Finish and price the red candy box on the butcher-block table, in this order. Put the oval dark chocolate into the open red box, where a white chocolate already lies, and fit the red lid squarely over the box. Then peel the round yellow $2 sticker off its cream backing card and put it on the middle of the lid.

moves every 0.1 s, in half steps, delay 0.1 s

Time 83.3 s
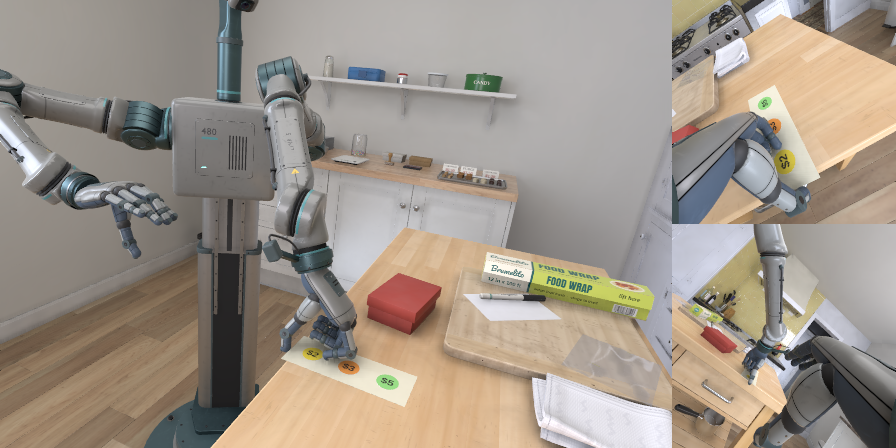C518 R427566414565571473566429473093t515490622i521603619m504605623r487605619l472602598e317520481 L499598383472596492409476534033t521496622i519432600m506464587r491468578l482468570e472500467

L496526501t500501498
L496526501t493500499
L494528501t491499500
hold
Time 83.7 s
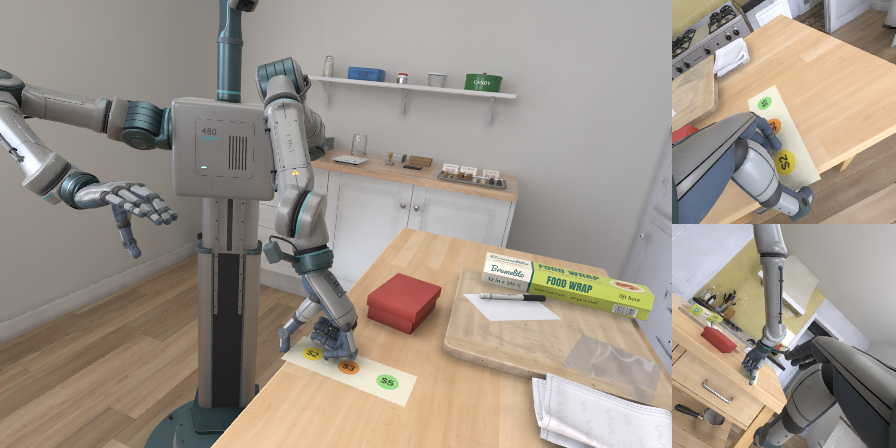C518 R427566414565571473566429473093t515490622i521603619m504605623r487605619l472602598e317520481 L500599383472596492409476534034t521497620i519433599m506464587r491468578l482468570e472500467

hold
L492528501
L490530503
L488530504t501500500
L486528504t506500499
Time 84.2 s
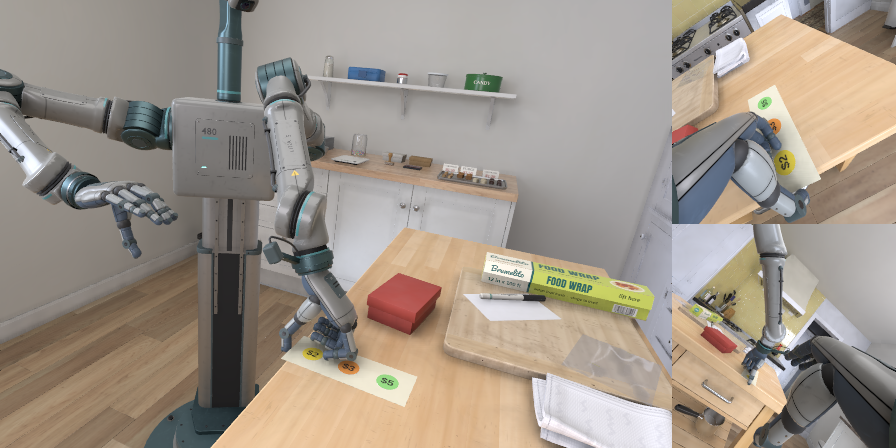C518 R427566414565571473566429473093t515490622i521603619m504605623r487605619l472602598e317520481 L500599383472596492409476534033t517497620i519434599m506464587r491468578l482468570e472501467

L484530504t502499499
L484530504t499499499
L485532506
L485532506
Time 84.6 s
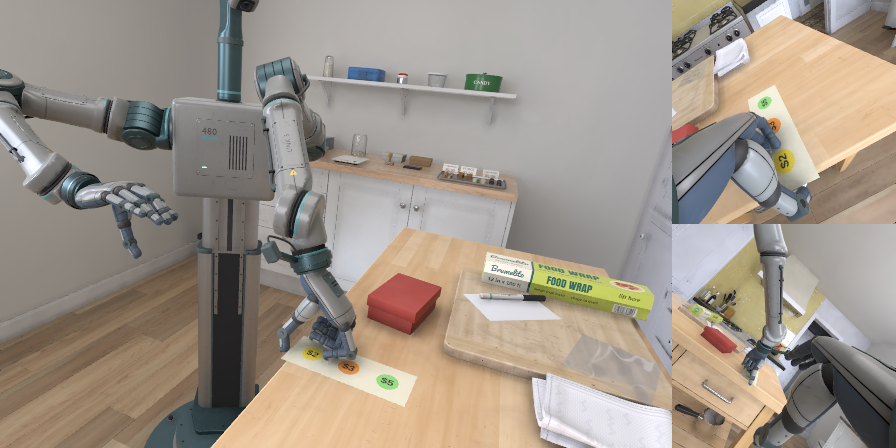C518 R427566414565571473566429473093t515490622i521603619m504605623r487605619l472602598e318520481 L499599383472596491409477534034t520496619i519432599m506464587r491468578l482468570e471500467

L483532507
L483532507
hold
hold
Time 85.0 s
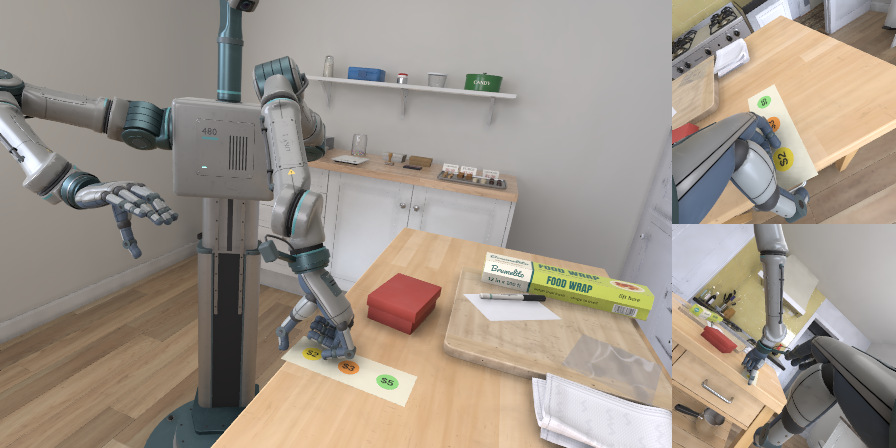C518 R427566414565571473566429473093t515490622i521603619m504605623r487605619l472602598e317520481 L498598383473596491409477534034t518496619i519431599m506464587r491468578l482468570e470500467

hold
hold
hold
hold
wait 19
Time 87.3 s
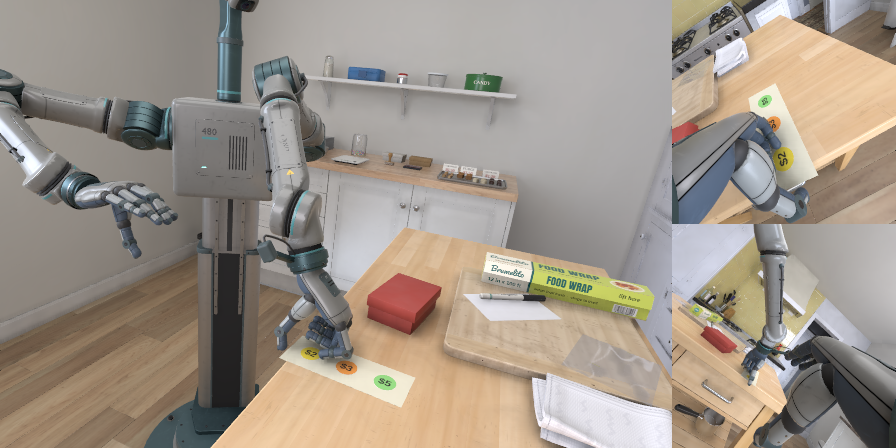C518 R427566414565571473566429473093t515490622i521603619m504605623r487605619l472602598e317520481 L498599383472596491409477534033t518496619i519432598m506464587r491468578l482468570e470500467

L491530505
L489532506
L487532506
L485530506
L483532509
L483532509
hold
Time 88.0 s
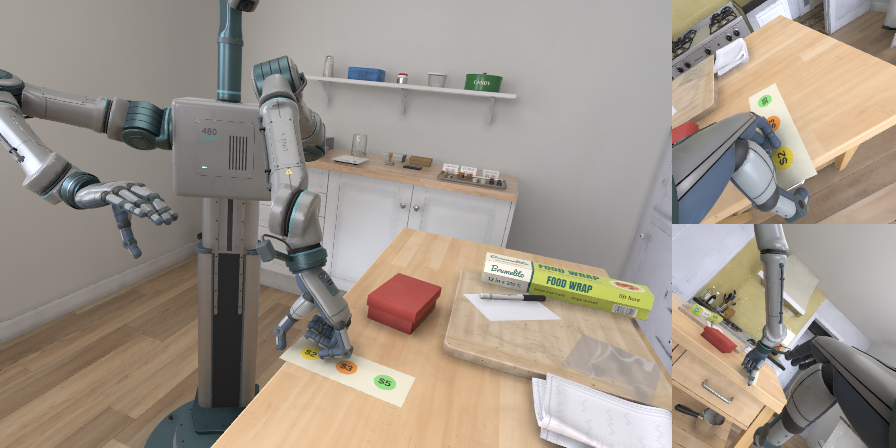C518 R428566414565571473566429473093t515490622i521603619m504605623r487605619l472602598e318520481 L497598384472596491409477534034t518496619i519431599m506464587r491468578l482468570e470500468

hold
Lt499501501
Lt498492502
Lt498479503
Lt499465500
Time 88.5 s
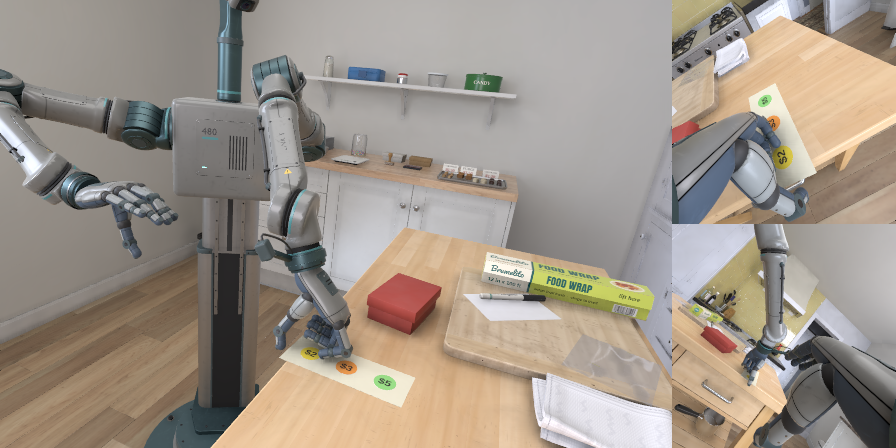C518 R427566414565571473566429473093t515490622i521603619m504605623r487605619l472602598e317520481 L497598384473596491409477534031t516493620i519430599m506464587r491468578l482468570e470500468

Lt501465498
Lt508466497
Lt508465496
Lt507465494
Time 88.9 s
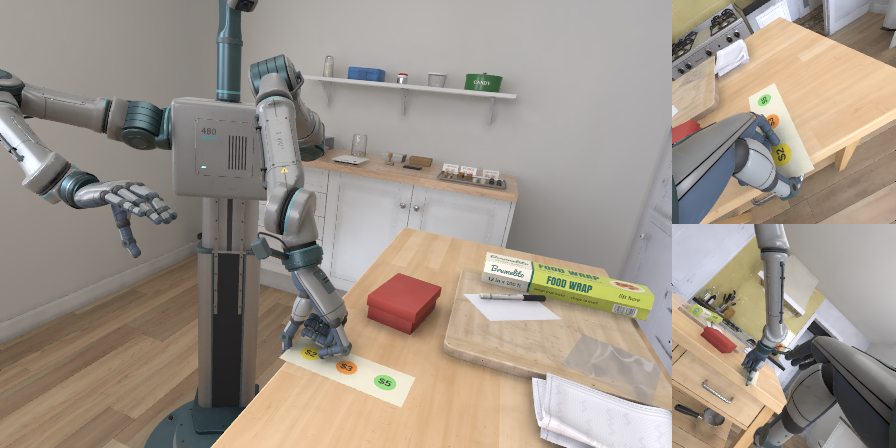C518 R427566414565571473565429473093t515490622i521603619m504605623r487605619l472602598e317520481 L496598384473596491409478535019t514478625i518425599m506464587r491468578l482468570e469500468

Lt507465494
Lt506466494
Lt506470495
L498540502
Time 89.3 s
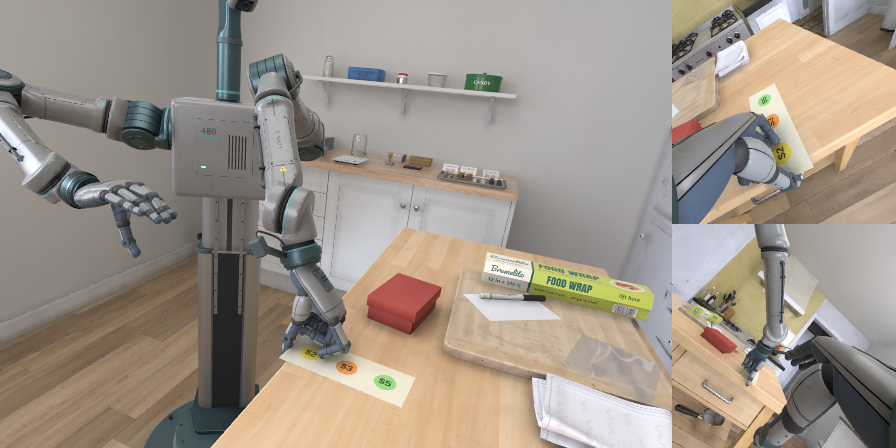C518 R427566414565571473565429473093t515490622i521603619m504605623r487605619l472602598e317520481 L495598384473596491409478535019t514477627i518423600m506464587r491468578l482468570e468499468

hold
hold
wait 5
L498532502
L498524502
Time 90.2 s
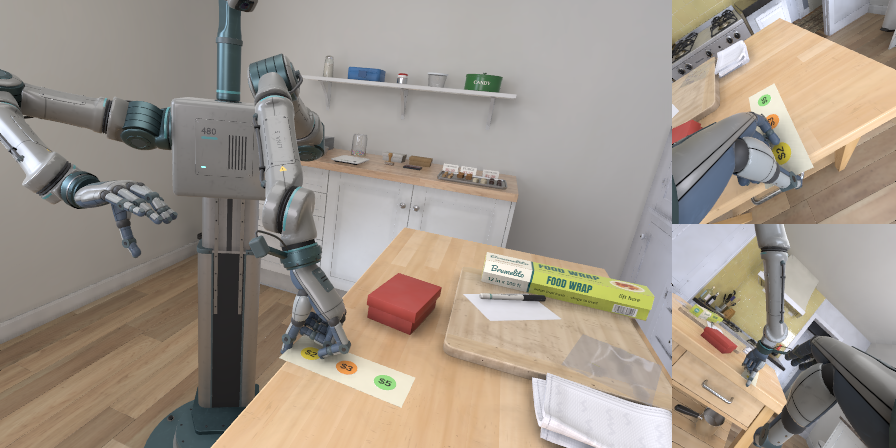C518 R427566414565571473565429473093t515490622i521603619m504605623r487605619l472602598e318520481 L495598384473596491409478535019t514477627i518423600m506464587r491468578l482468570e468499468

L500522502
L502520502
L502518502
L502516502
